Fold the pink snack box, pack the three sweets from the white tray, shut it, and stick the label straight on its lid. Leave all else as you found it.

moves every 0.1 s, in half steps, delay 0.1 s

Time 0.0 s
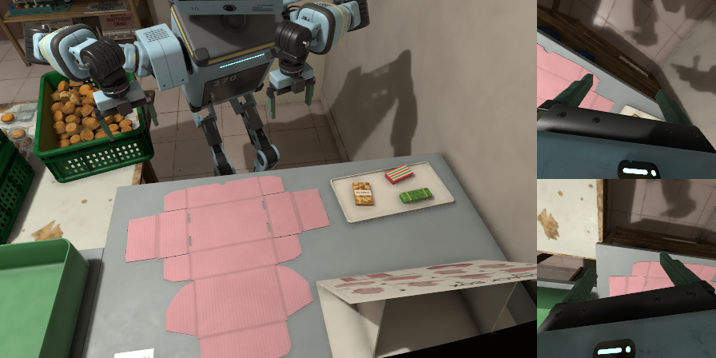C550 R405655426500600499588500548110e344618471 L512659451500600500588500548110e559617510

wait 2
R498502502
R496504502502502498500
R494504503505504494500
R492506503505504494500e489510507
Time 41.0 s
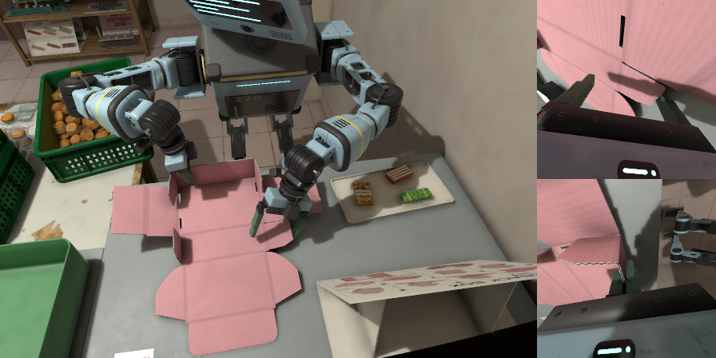C550 R443679402514599501483501599003e371638442 L496693364466586463589542516106e571647438

R500530500 L486496499
R502536500 L486494499
R504536500 L486494499
R504536500500498498500 L486494501
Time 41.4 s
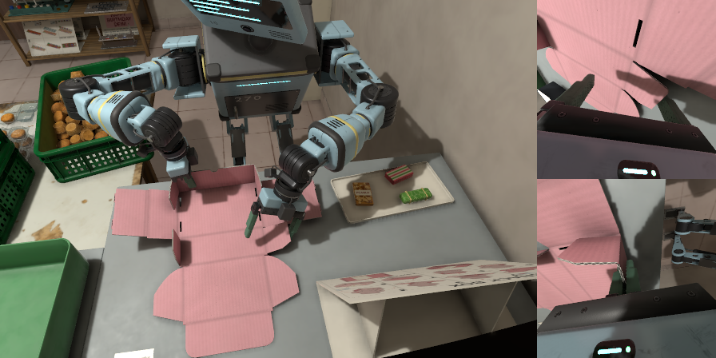C550 R442687402514599501484501599003e370641442 L494692364466586463589542516106e569646437

R502536500 L486492501
R502536500 L488492499
R500534500 L486490497
R500520502 L476484496
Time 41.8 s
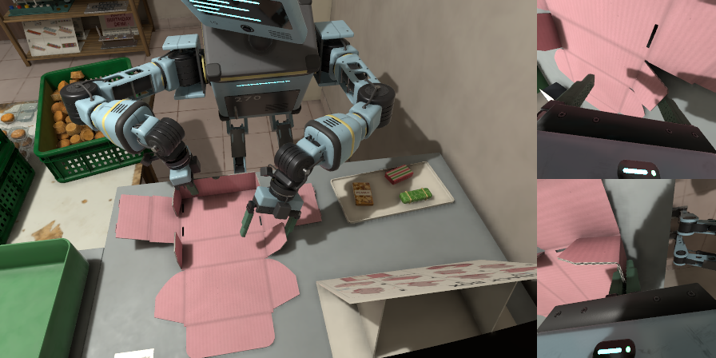C550 R443694402514599501484501599003e369644442 L491690364466586463589542516106e567646437

L462478494
L455478492
L453484491
L453494491
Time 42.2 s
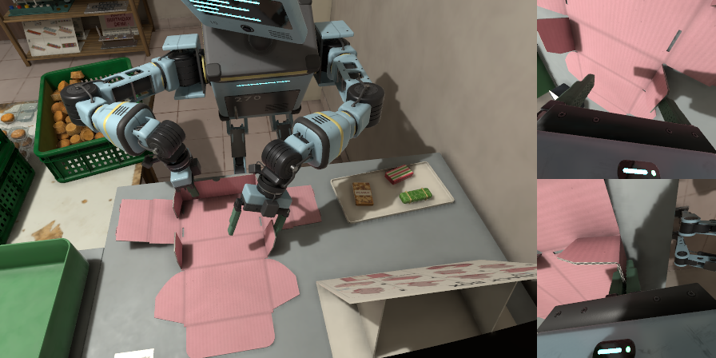C550 R443695402514599501484502599003e369644442 L482686362466586463589542516106e557644435

L453502491
L453512491
L457520492
L462530494e462512502
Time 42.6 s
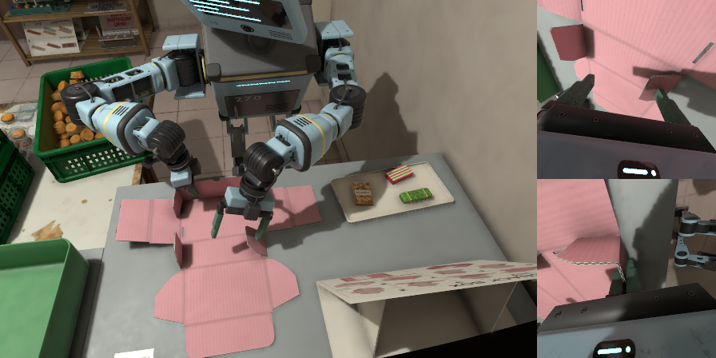C550 R443695402514599501484502599003e369644442 L472688360466586463589542516106e546646435

L472534495e470512501
L484524496
L502506498498500500497
L544490506500500496500
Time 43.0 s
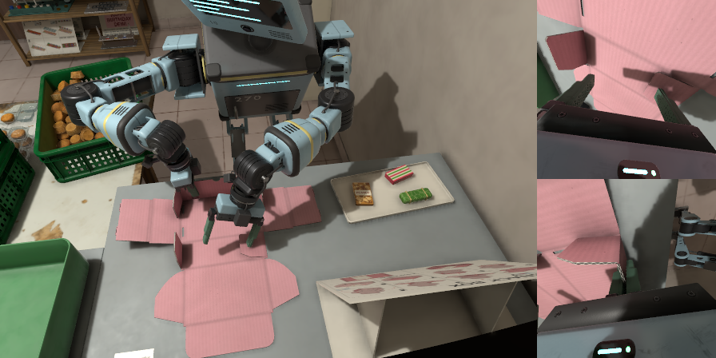C550 R443695402514599501484502599003e369645442 L469692360467586463590541515103e542648435

L587476513503500492497
L611474511501500490500
L608486507503500492497e588480509
L584510500509502495500
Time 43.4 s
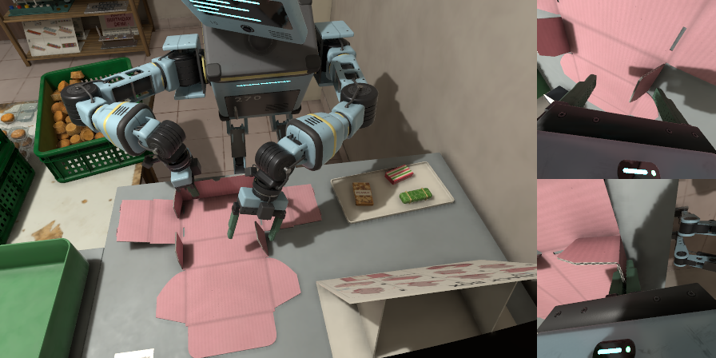C550 R443695402515599501483501599003e369645442 L490688362472589463592536516097e560644436

L555528495514506499497
L526524497
L510508499504500500497
hold
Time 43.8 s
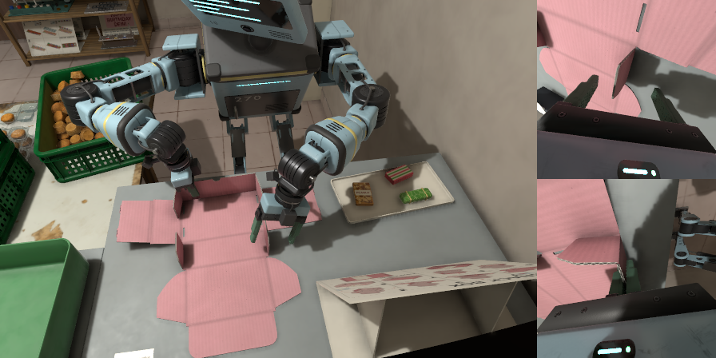C550 R443695402514599501483501599003e369644442 L497692361471591470593534516091e564646436

L500500500500500500497
hold
L500500500500500500497
hold
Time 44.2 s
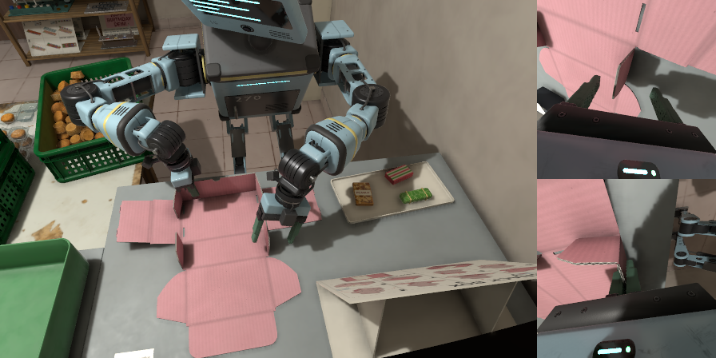C550 R443695402514599501483501599003e369644442 L497692362471591470593534516085e564646436

L500500500500500500497
hold
L500500500500500500497
hold
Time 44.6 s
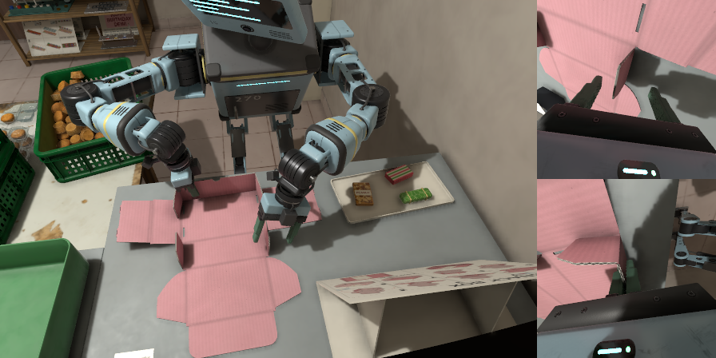C550 R443695402514599501483501599003e369644442 L497692362471591470593534516079e564646436

L500500500500500500497
hold
L500500498500500500497
hold
